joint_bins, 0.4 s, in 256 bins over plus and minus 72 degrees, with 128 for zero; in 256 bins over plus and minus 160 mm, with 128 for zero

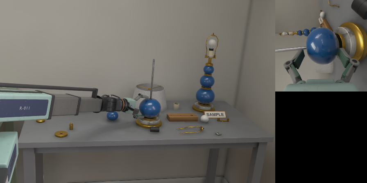R joints 43 76 146 149 -94 -25 8, 664 -710 824, 35 -92 -19, -9 17 -98, 96. Torso joints 560. Base. Camera -982 -290 1412, 93 -21 -29, -20 -98 7

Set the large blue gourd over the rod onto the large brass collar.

127 128 120 120 128 127 128 255 128 128 128 128
